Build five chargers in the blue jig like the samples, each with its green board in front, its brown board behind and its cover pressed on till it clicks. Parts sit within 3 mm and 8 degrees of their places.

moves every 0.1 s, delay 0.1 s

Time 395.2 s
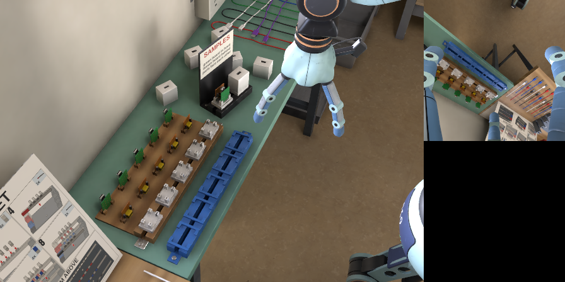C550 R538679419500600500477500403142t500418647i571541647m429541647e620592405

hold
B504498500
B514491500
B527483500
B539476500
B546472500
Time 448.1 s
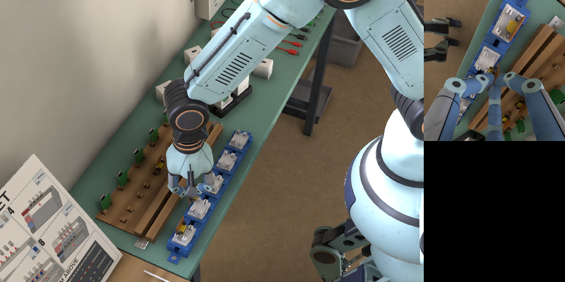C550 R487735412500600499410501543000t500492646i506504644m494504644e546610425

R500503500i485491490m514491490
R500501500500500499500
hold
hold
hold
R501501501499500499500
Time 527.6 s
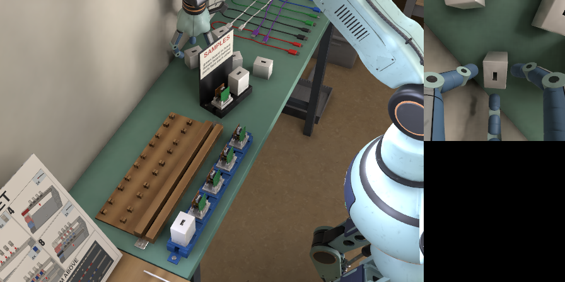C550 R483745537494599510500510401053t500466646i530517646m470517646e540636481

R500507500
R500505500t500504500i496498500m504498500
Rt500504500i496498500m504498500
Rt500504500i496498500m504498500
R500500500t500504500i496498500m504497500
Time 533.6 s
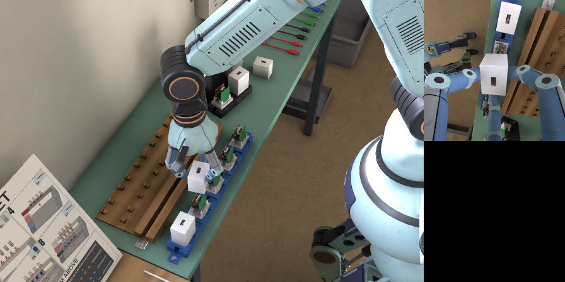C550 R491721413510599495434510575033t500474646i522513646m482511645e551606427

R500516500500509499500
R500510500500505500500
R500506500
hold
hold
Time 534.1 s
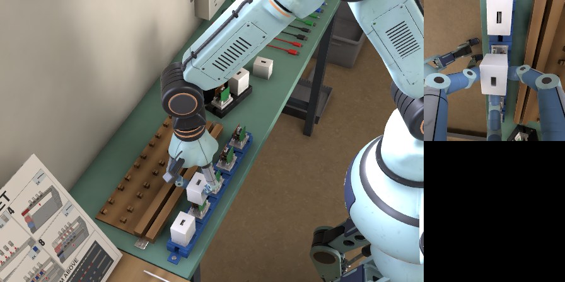C550 R491728413511599494443511582033t500474646i522513646m482511645e548608427

Rt500512495i486490493m510494496
hold
Rt500514494i483488491m513492494
R500501501497500502500t500520491i476484486m521488489
R500503502495500505500t500521491i475483485m521488488
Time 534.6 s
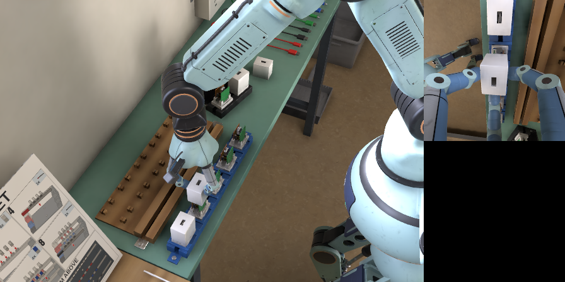C550 R491728413509599493443511581032t500475646i522513646m482510645e549608427

R500504502496500504500m521488488
R500505500
R500506499
R500505500
R500505500
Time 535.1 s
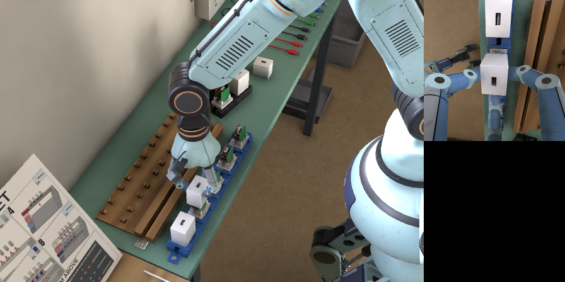C550 R491731413506599489443512581032t500475646i522513646m482510645e548608428

R500505500
R500505500
R500505500
R500505500
R500506500
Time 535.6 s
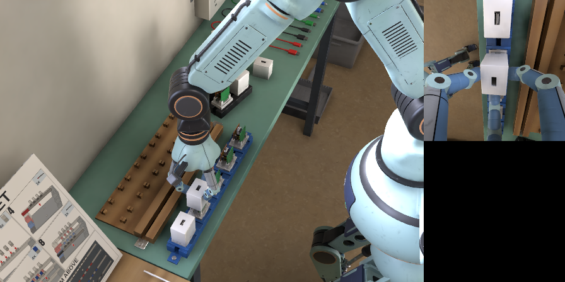C550 R491733413506599489443512581032t500475646i522513646m482510645e547609428

R500505500
R500505500
R500505500
R500505500
R500505500
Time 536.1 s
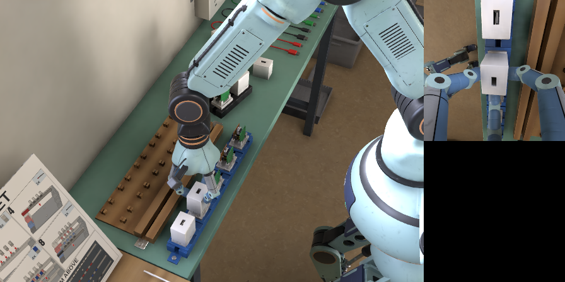C550 R491736413506599489443512581032t500475646i522513646m482510645e545610428

R500506500
R500506500
R500505500
R500505500
R500505500
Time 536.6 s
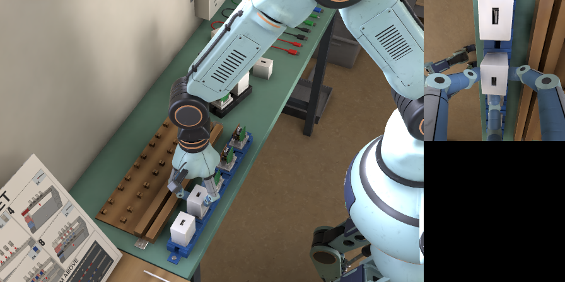C550 R491739413506599489443512581032t500475646i522513646m482510645e544612428

R500505500
R501507500
R501508500
R500510500t500521490i475483484m519489489
R500512500t500520491i475485486m522488487
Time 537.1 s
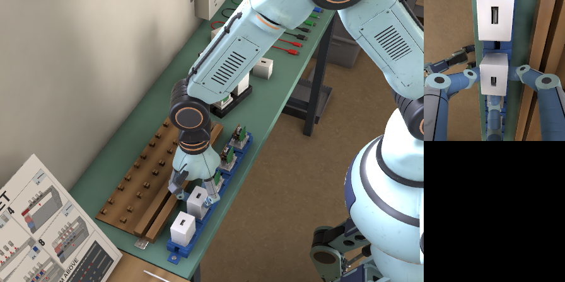C550 R491741413505599489443512581031t500475646i522512645m483509644e542612428

R501513500
R499501500500500500500
R500500499
hold
R500501500
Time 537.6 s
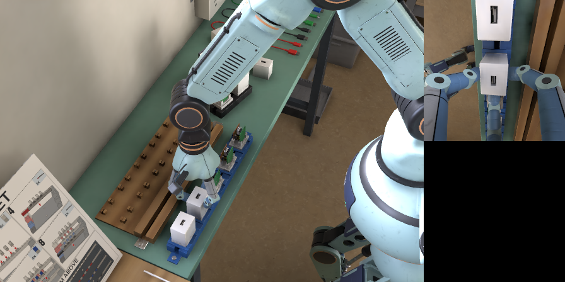C550 R491741413505599489443512581030t500475646i522513646m484509643e543612428

hold
hold
Rt500519492m519489489
R501500499500501499500t500509497i488493495m510494496
R501499499t500499500i500500501m500500501
Rt500498500i502501500m498501500
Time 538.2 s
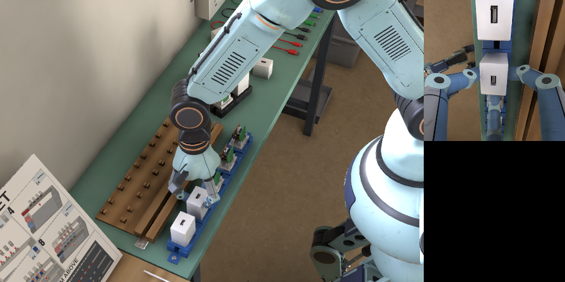C550 R491740413506599489443512581031t500474646i522513646m483509644e543612428

Rt500496500i503502500m497502500
hold
Rt500499500
hold
R500497500i501500500m495503501
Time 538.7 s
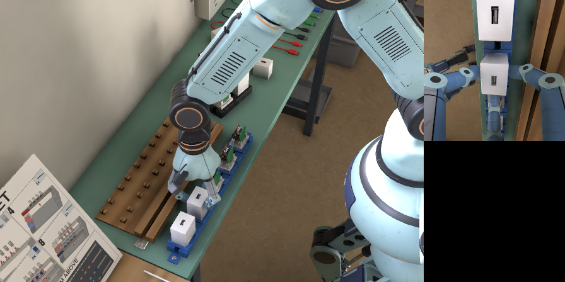C550 R491740413506599489443512582039t500470646i526515646m480511644e543612428

R500494500t500499500m494504502
R500489500m494504502
R500485502500499500500t500496500i503502500m494504501
R503482509500498500500
R507481518500496500500i503502500m497502500
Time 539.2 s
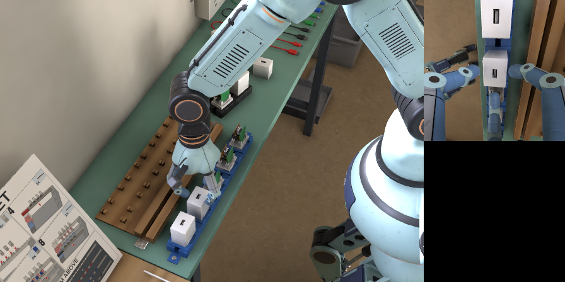C550 R492734415506599489442512581050t500467646i528516646m472516646e547609429

R512484532501495501500
R516488543501494501500
R518492548501493501500
R519495550501493501500
R519498550502493501500
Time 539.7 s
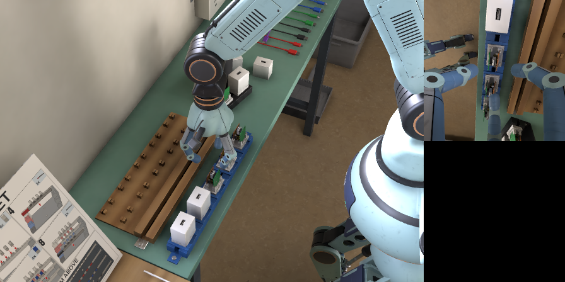C550 R500728437504599490433510574053t500466646i530517646m471517646e557603436

R519500550502493501500
R519500550502493501500
R519500551502493501500
R519500551502493501500
R518500550502493501500
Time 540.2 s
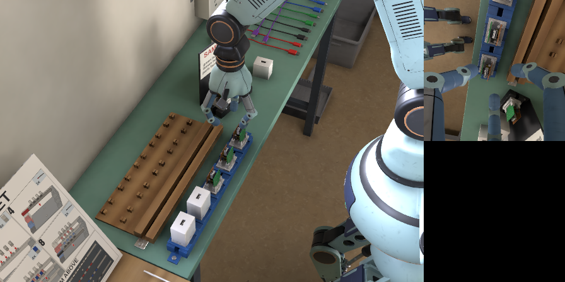C550 R510728464503600493424507565053t500466646i530517646m471517646e562602445

R519500551502492501500
R519501550502492500500
R519501550502493500500
R518501550502493501500
R519501550502493501500
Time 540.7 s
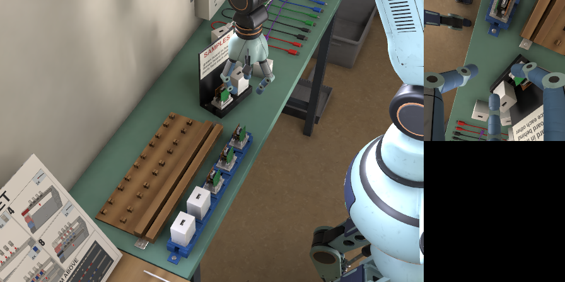C550 R520728491501600495415504553053t500466646i530517646m471517646e564603454

R519502550502493500500
R518505550502493500500
R518508550502493501500
R517513547502493501500
R516518542502494501500
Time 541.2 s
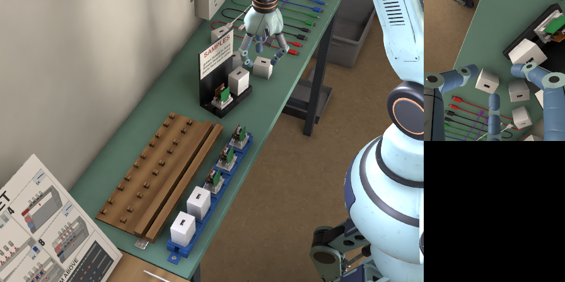C550 R530731517500600497409501542053t500466646i530517646m471517646e564608468

R510521528502495500500
R505522516502496500500
R502516506
R501509501
hold
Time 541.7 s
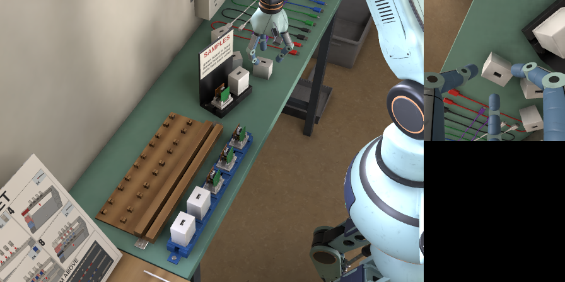C550 R533740526500600499407500536053t500466646i530517646m471517646e563613476

R500501500
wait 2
R499504500501501500500
R499508500501502500500
R499510500
R499510501
